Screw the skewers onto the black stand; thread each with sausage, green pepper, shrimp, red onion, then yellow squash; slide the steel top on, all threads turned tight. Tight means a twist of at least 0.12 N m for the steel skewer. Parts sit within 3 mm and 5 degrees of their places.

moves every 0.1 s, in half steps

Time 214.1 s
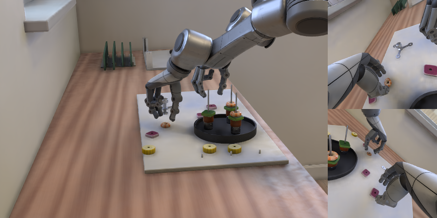C518 R534601586501600500402501482038t514524634i526577635m507578636r489544571e599530669 L498606549500600500577500436035t514475634i526423635m507424635r489457572e573523470

L504536499502500500500
L504524499t500499500i500501500m500502500
R504498497 L504512499t501496500i500505500m500505500
L504504497m500505500
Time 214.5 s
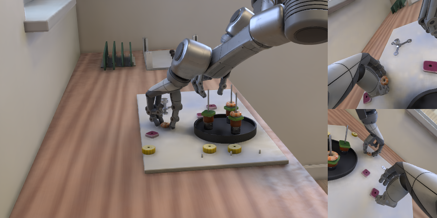C518 R534601586501600500402501482038t514524634i526577635m507578636r489544571e599530669 L498610549500600500577500436031t515473634i526426635m507427635r489457572e572527470

L504500497t501496500i500505500m500505500
Lt501496500i500505500m500505500
Li500505500m500505500
Lt500501500i500505500m500502500
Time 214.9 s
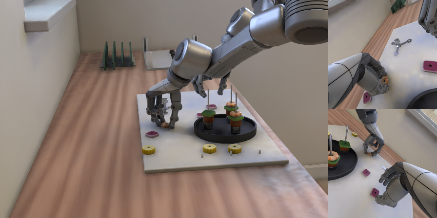C518 R534601586501600500402501482038t514524634i526577635m507578636r489544571e599530669 L498610549500600500577500436024t515471634i526431636m507431636r489457572e572527470

Lt500499500i500501500
Lt501494499i500502499m500502499r500500498
Lt501488497i499503498m500504498r500500497
Lt501487497i499504499m500505498r500500497
